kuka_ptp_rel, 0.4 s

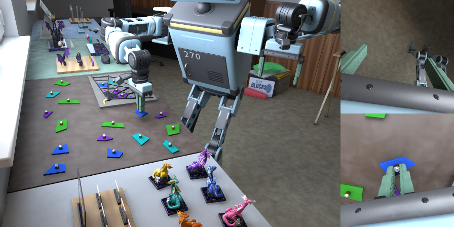R joints 124 17 -102 87 -86 80 -90, 533 -52 851, 0 0 -100, -35 -94 0, 11. L joints 35 111 12 118 117 -94 30, 368 429 1050, 0 0 -100, 0 -100 0, 110. Torso joints 366. Base. Camera 1369 626 1388, -75 -48 -46, -55 84 3

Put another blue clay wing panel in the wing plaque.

R: PTP_REL {A1 3.64, A2 10.11, A3 -1.00, A4 14.56, A5 0.54, A6 -0.14, A7 17.31}
R: GRIP(7.6)
L: PTP_REL {A1 -0.28, A2 -0.14, A3 -0.18, A4 0.16, A5 -0.26, A6 0.24, A7 0.07}
SET_torso({t1 2.3})
